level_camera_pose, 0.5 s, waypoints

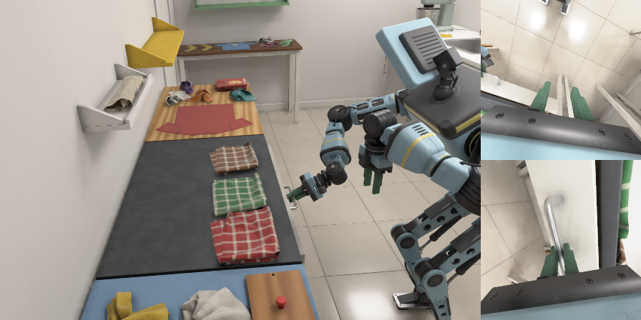R 169 885 1339, -87 49 -4, -49 -87 -5, 12. L 378 646 1027, 0 100 0, 25 0 -97, 40. Base. Camera 1600, -2 46 89, 100 4 0
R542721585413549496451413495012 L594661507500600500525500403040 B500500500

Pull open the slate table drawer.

R587721587413549496451413494000 L595661507500600500525500403040
